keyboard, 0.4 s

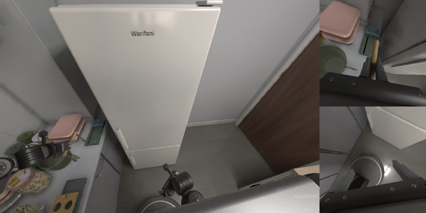R 40 774 141, -30 94 17, 63 6 78, 110. L -534 603 310, -2 73 68, 99 -10 13, 15. Base. Camera 976, 0 70 72, 100 0 0

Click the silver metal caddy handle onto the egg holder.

L> r20 s106 e1 l1 x15
